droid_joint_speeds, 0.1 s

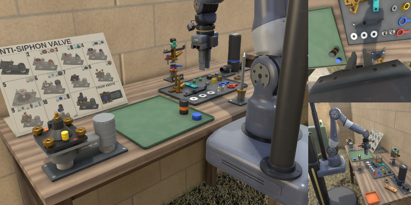R joints 15 18 103 0 60 -25, 405 -89 143, 0 0 -100, 18 -98 0, 21. Torso joints 502. Base. Camera -346 723 443, 74 -56 -37, -62 -79 -4

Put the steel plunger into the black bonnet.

[0.56, 0.31, -0.33, 0.00, 0.02, -0.56, 0.81, 0.000, 0.000, 0.000, 0.00]
